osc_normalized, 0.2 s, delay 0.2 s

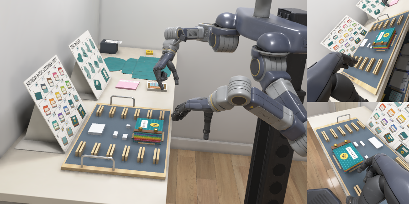R 323 -180 187, -30 37 -88, 92 36 -16, 40, tips 15 9 124, 15 84 126, 7 44 74, -10 40 66, -22 39 60. L 376 324 207, 14 -21 -97, -54 80 -26, 96, tips 15 12 123, 21 -106 124, 4 -106 125, -13 -107 122, -28 -104 102. Base. Camera 835 1600 763, -23 -91 -34, -97 22 7

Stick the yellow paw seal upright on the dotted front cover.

done
